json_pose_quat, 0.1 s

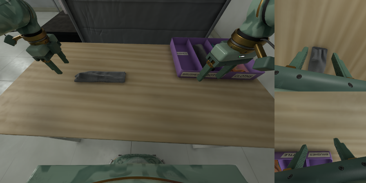R 457 -277 137, 1 1 -100, -17 99 0, 70. L 562 358 94, 0 1 -100, 100 -1 0, 63. Base. Head 0 57. Camera 218 -1 402, 54 0 -84, 0 -100 0
{"right": {"position": [0.457, -0.277, 0.137], "rotation": [0.006, -0.084, 0.996, 0.002], "gripper": 0.070}, "left": {"position": [0.562, 0.358, 0.094], "rotation": [0.001, -0.712, -0.703, -0.004], "gripper": 0.063}, "base": [0.000, 0.000, 0.000], "head": [-0.002, 0.999]}

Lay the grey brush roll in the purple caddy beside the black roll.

{"right": {"position": [0.475, -0.235, 0.136], "rotation": [0.005, -0.158, 0.987, 0.003], "gripper": 0.074}, "left": {"position": [0.564, 0.355, 0.091], "rotation": [0.002, -0.712, -0.703, -0.003], "gripper": 0.066}, "head": [-0.005, 0.998]}
